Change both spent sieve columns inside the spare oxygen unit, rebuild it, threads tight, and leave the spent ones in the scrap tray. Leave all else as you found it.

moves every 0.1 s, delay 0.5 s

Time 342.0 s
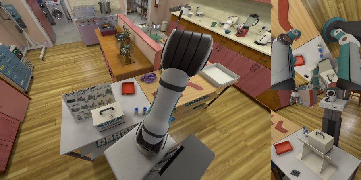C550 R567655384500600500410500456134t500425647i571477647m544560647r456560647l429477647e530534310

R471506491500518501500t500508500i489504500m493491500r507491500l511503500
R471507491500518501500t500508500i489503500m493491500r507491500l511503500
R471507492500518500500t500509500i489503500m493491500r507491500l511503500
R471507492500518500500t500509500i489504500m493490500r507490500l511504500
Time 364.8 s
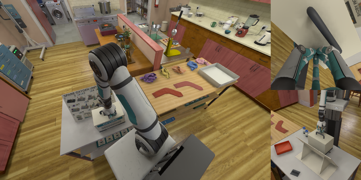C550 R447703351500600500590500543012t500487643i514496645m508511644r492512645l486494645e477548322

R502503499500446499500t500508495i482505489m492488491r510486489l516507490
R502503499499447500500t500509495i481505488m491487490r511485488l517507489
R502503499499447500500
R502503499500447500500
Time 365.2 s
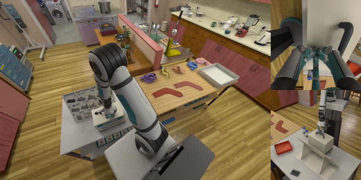C550 R447703351500600501532500595012t500487643i514497645m508512644r491512645l486494645e478548322

R502503500500446500500
R502503500500446500500
R502503500500447500500
R502503500500447500500
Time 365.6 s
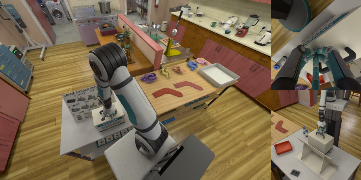C550 R447703351500600500455500589012t500487643i514497645m508512644r491512645l486494645e478548322

R502503500500446500500
R502503500500446500500
R502503500500447500500
R502503500500447500500
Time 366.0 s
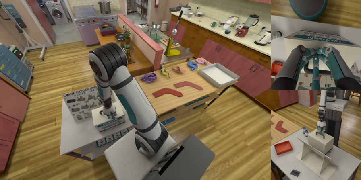C550 R447703351500600500405500530012t500487644i514497645m508512644r491512645l486494645e478548322

R502503500500446500500
R502503500500446500500
R502503500500447500500
R502503500500447500500
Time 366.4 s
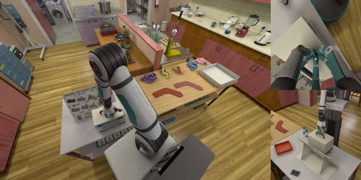C550 R447703351500600500412500453012t500487644i514497645m508512644r491512645l486494645e478548322

R502503500500446500500
R501503500500450500500
R501502500500469500500t500505497i487503492m494491493r507490492l511505493
R501501500t500496501i498499498m501500499r500499498l501502499
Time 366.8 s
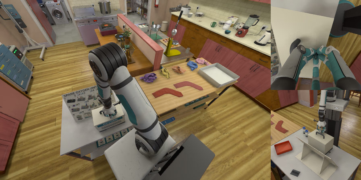C550 R447703351500600500472500404012t500487644i514497645m508512644r491512645l486494645e478548322

R502499500500499500500t500490503i507496501m505506502r495506501l493499502
R502497499500501500500t500489504i508496502m506508503r494508502l491499502
R502496499500501500500t500490503i508497502l492498502
R502497499500505501500t500497501i504499501m502503501r498503501l496499501
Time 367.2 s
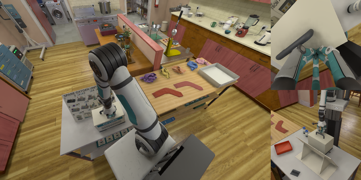C550 R447703351500600500547500412012t500487644i514497645m508512644r491512645l486494645e478548322

R502498499500523501500
R501499500500542500500
R501499500500550500500
R501499500500552500500t500501499
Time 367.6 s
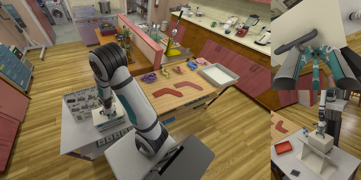C550 R447703350501600500554500416024t500479646i519494646m511516645r488516645l481494646e478547321

R502499500500552500500
R501499500500552500500
R501499500500552500500
R501500500500552500500
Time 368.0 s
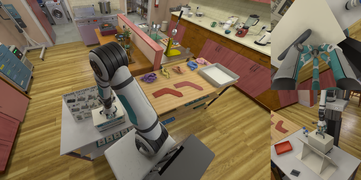C550 R447702350500600500523500403031t500476647i522493647m513519646r486519646l477493647e479547321

R502500499500552500500
R502499499500552500500
R502499500500552500500
R501499500500552500500
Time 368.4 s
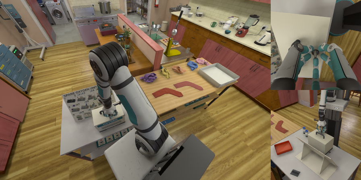C550 R447702350500600500447500415031t500477646i522493647m513519646r486519646l477493647e479547321

R501499500500552500500
R501499500501552500500
R502500500501552500500
R502500500500552501500
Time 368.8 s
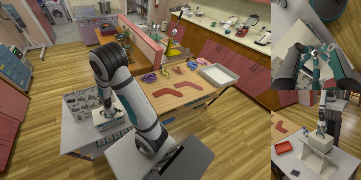C550 R447702350500600500403500478030t500477646i522493647m513519646r486519646l477493647e479547321

R502499500500552501500
R501499500500552500500
R501499499500552500500
R501499500500552500500
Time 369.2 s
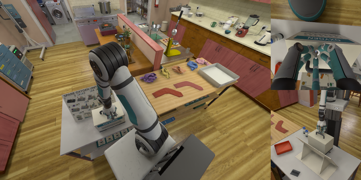C550 R447702350501600500416500553031t500477646i522493647m513519646r486519646l477493647e479547321

R502499500500552500500
R502500500500552501500
R502500499500552501500
R502500500500552500500
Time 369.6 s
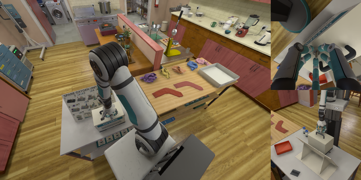C550 R447702350500600500479500598031t500477646i522493647m513519646r486519646l477493647e479547321

R501500500500552500500
R501501500500552500500
R501501500500552500500
R501500500501552500500
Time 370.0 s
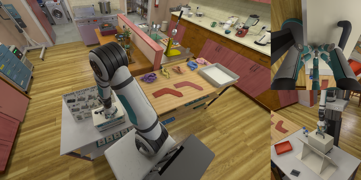C550 R447702350500600500554500584031t500477646i522493647m513519646r486519646l477493647e479547321

R502500499501552500500t500499500
R502501500500539500500t500503500i496501500m498497500r502498500l504501500
R501503501500518500500t500504500i495501500m497496500r503497500l505501500
R501503501i495502500r503497500
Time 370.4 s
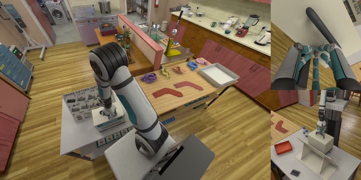C550 R447703350500600500598500520031t500477646i522493647m513519646r486519646l477493647e478547322

R501501500t500504500i495502500m497496500r503496500l505502500
R501500500500500500500t500499500i499500500m497496500r503496500l501500500
Rt500502499i494501497m497496497r503496498l505502497
Rt500508496i486504492m492489492r507489493l514504492
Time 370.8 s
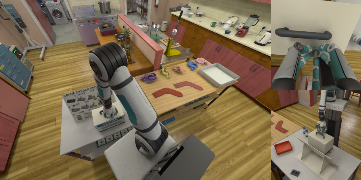C550 R447703350500600500587500451030t500477646i522493647m513518646r486519646l478493647e478547322

R501500500500486500500t500515492i479507487m488483487r512484487l521507487
R501499500500465500500t500515492i478507486m487483487r512483487l522507487
R501499500500453501500l521508486
R501499500500449501500i478505486m488482487
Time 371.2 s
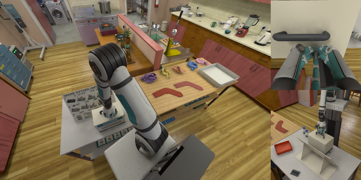C550 R447704351500600500585500448022t500480647i518494648m511515648r489516647l482494647e477548322

R502500500500448500500m489482487
R501500500500449500500
R501500499500449500500
R502500499500449500500
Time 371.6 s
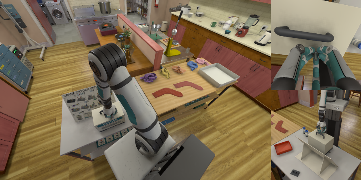C550 R447704351501600500595499470019t500482645i517496646m509514646r490514646l483494646e477548322

R502500499500449500500
R502500499500448500500
R502500500500448499500i478503486l520509486
R502500500500449499500
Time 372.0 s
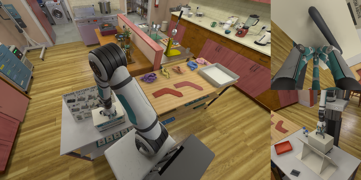C550 R447704351500600500589500545019t500482645i517496646m509514646r490514646l483494646e477548322

R502500499499449500500
R502500499499449500500
R502500500500449500500
R502500500500448500500
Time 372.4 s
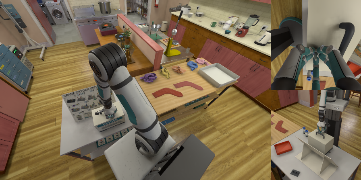C550 R447704351500600501531500595018t500482645i517496646m509514646r490514646l483494646e478548322

R502500500500448500500
R502500500500449500500
R502500500500449500500
R502500500500449500500i478504487r510483488l519508488
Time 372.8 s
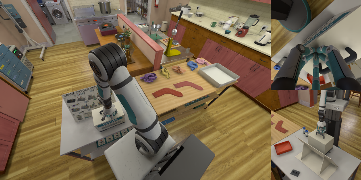C550 R447704351500600500456500590018t500482645i516495646m510514646r490514646l483494646e478548322

R502500500500449500500
R502500500500448500500
R502500500500448500500
R502500500500449500500
